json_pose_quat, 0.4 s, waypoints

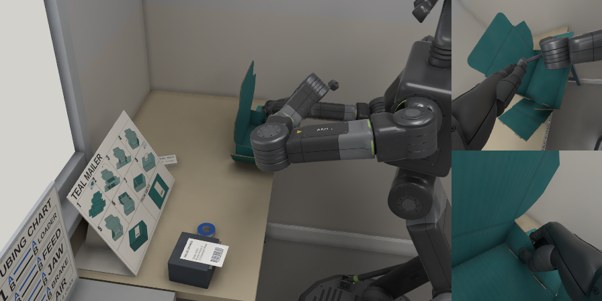R 534 -303 851, 38 -10 -92, 57 -76 31, 0, tips 24 51 119, 23 62 127, 3 51 125, -12 48 121, -28 50 109. L 379 -71 1013, 2 -2 -100, -83 56 -3, 30, tips 55 -104 74, 27 -144 97, 5 -153 102, -18 -145 98, -40 -121 88. Base. Camera 18 1269 1901, 32 -74 -59, -92 -40 1
{"right": {"position": [0.534, -0.303, 0.851], "rotation": [0.111, 0.924, 0.326, 0.167], "gripper": 0.000, "thumb": [0.024, 0.051, 0.119], "index": [0.023, 0.062, 0.127], "middle": [0.003, 0.051, 0.125], "ring": [-0.012, 0.048, 0.121], "little": [-0.028, 0.050, 0.109]}, "left": {"position": [0.379, -0.071, 1.013], "rotation": [0.007, -0.468, 0.884, -0.013], "gripper": 0.030, "thumb": [0.055, -0.104, 0.074], "index": [0.027, -0.144, 0.097], "middle": [0.005, -0.153, 0.102], "ring": [-0.018, -0.145, 0.098], "little": [-0.040, -0.121, 0.088]}, "base": [0.000, 0.000, 0.000]}

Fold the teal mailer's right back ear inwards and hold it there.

{"right": {"position": [0.534, -0.301, 0.830], "rotation": [0.097, 0.926, 0.332, 0.152], "thumb": [0.020, 0.073, 0.106], "index": [0.019, 0.034, 0.116], "middle": [0.004, 0.043, 0.120], "ring": [-0.012, 0.049, 0.121]}, "left": {"position": [0.421, -0.112, 1.058], "rotation": [0.045, -0.481, 0.872, -0.077], "thumb": [0.056, -0.104, 0.075], "middle": [0.005, -0.154, 0.102], "ring": [-0.018, -0.144, 0.098], "little": [-0.040, -0.123, 0.085]}}
